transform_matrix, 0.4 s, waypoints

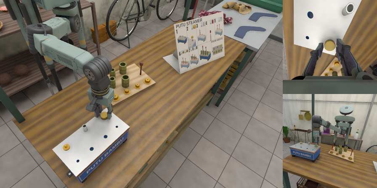R 811 -254 147, 0 0 -100, -95 -32 0, 39. Base. Camera 1187 -515 781, -39 53 -75, 76 65 7
matrix: 0.322 -0.947 -0.005 0.811 -0.947 -0.322 0.000 -0.254 -0.001 0.005 -1.000 0.147; gripper: 0.039
base: 0.000 0.000 0.000

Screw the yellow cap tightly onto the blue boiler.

matrix: 0.919 -0.393 -0.004 0.811 -0.393 -0.919 0.005 -0.254 -0.005 -0.003 -1.000 0.147; gripper: 0.029
